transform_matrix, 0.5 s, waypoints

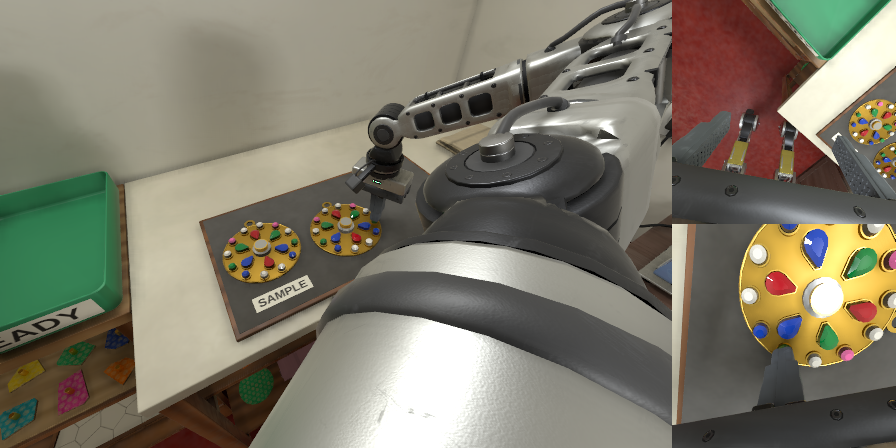R 235 -513 818, 2 -1 -100, 100 -1 2, 0. L 461 -10 1089, 0 0 -100, 0 -100 0, 110. Base. Head -60 45. Camera 79 -67 1251, 35 -61 -71, -87 -50 0
right matrix: 0.008 1.000 0.019 0.235 1.000 -0.008 -0.006 -0.513 -0.006 0.019 -1.000 0.818; gripper: 0.000
left matrix: 1.000 0.000 0.001 0.461 0.000 -1.000 -0.003 -0.010 0.001 0.003 -1.000 1.089; gripper: 0.110
base: 0.000 0.000 0.000
head: -1.047 0.787

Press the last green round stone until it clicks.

right matrix: 0.006 1.000 -0.002 0.223 1.000 -0.006 0.003 -0.493 0.003 -0.002 -1.000 0.826
left matrix: 1.000 0.000 0.000 0.462 0.000 -1.000 0.000 -0.013 0.000 0.000 -1.000 1.089
head: -1.045 0.787
